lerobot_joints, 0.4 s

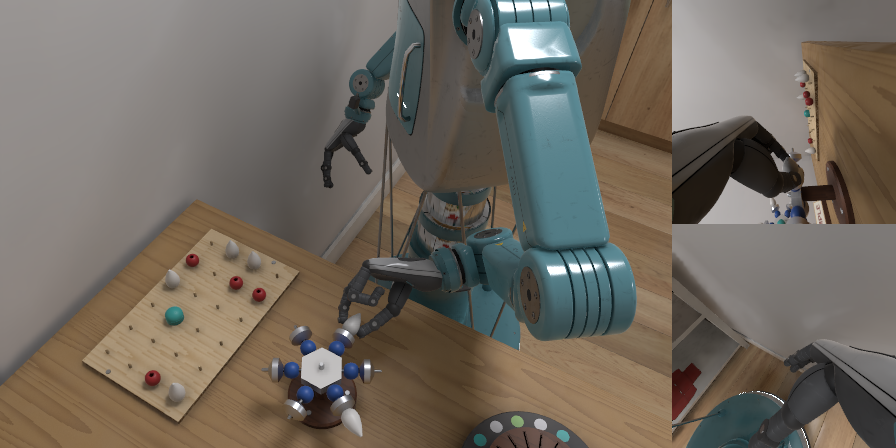R joints -18 26 -16 72 82 -28 3, 195 -227 562, -16 77 -61, 78 -28 -56, 96, tips 15 -12 123, 21 106 124, 4 106 125. L joints 8 72 -93 124 -79 -93 73, 255 366 838, 65 60 -46, -75 56 -35, 8, tips 16 -31 125, 16 -63 125, 6 -45 63. Torso joints 318. Base. Camera 333 858 1598, -7 -67 -74, -99 10 0
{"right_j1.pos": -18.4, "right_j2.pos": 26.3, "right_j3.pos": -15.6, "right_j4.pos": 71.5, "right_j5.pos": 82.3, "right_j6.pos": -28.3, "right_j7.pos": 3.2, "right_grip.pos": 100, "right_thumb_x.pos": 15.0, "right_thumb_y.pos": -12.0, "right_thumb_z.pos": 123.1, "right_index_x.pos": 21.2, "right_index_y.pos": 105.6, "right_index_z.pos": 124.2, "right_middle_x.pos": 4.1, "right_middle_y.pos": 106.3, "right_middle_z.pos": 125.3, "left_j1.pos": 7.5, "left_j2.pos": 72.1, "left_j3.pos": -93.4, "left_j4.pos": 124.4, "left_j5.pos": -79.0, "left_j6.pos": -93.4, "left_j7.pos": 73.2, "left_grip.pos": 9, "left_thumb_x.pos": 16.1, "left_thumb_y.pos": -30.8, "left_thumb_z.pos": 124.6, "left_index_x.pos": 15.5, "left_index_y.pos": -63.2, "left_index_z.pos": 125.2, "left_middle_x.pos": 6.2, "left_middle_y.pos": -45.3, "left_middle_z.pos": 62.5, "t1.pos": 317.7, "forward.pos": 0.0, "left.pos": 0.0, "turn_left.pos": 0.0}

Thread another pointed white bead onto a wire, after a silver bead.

{"right_j1.pos": -18.4, "right_j2.pos": 26.3, "right_j3.pos": -15.6, "right_j4.pos": 71.5, "right_j5.pos": 82.3, "right_j6.pos": -28.3, "right_j7.pos": 3.1, "right_grip.pos": 100, "right_thumb_x.pos": 15.0, "right_thumb_y.pos": -12.0, "right_thumb_z.pos": 123.1, "right_index_x.pos": 21.2, "right_index_y.pos": 105.6, "right_index_z.pos": 124.3, "right_middle_x.pos": 4.0, "right_middle_y.pos": 106.3, "right_middle_z.pos": 125.3, "left_j1.pos": 7.2, "left_j2.pos": 71.6, "left_j3.pos": -93.6, "left_j4.pos": 124.6, "left_j5.pos": -79.4, "left_j6.pos": -93.9, "left_j7.pos": 72.5, "left_grip.pos": 13, "left_thumb_x.pos": 16.1, "left_thumb_y.pos": -27.2, "left_thumb_z.pos": 124.8, "left_index_x.pos": 15.3, "left_index_y.pos": -65.7, "left_index_z.pos": 125.3, "left_middle_x.pos": 6.2, "left_middle_y.pos": -44.6, "left_middle_z.pos": 62.7, "t1.pos": 317.7, "forward.pos": 0.0, "left.pos": 0.0, "turn_left.pos": 0.0}
